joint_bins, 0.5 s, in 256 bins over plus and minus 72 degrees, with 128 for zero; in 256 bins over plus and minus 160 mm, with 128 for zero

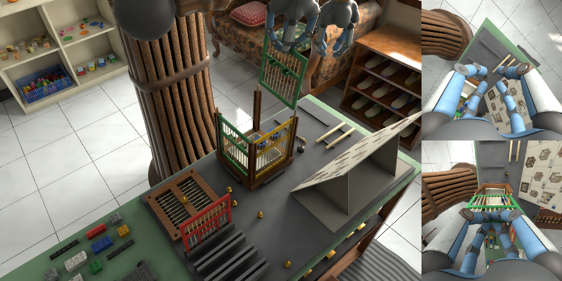R joints 15 89 -86 112 96 -94 142, 495 92 478, -10 -2 -100, 70 -71 -6, 8, tips 0 -14 178, 13 -1 177, -1 14 178, -13 2 178. L joints 72 108 -119 135 82 -57 -34, 462 362 340, 0 0 -100, 8 100 0, 37, tips 0 28 179, 28 0 179, 0 -28 179, -27 0 178. Torso joints 541. Base. Camera 1054 -528 973, -58 35 -73, 58 81 -7

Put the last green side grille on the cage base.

128 126 126 128 125 129 127 0 128 128 128 128 128 128 129 128 128 128 128 128 128 128 128 128 128 128 128 48 128 128 128 128 128 128 128 128 128 128 128 128 128 128 128 128
